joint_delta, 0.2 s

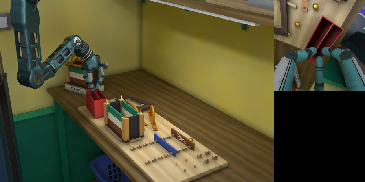R joints -49 -10 125 -22 -77 -151, 309 197 156, 6 2 -100, -95 -30 -6, 16, tips 0 -16 152, 14 8 152, -14 8 152. Torso joints 789. Base. Camera 332 -1420 813, 10 91 -39, 99 -12 -1

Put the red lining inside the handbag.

R512490471503542507501t500500500i500500500m500500500 B500500500
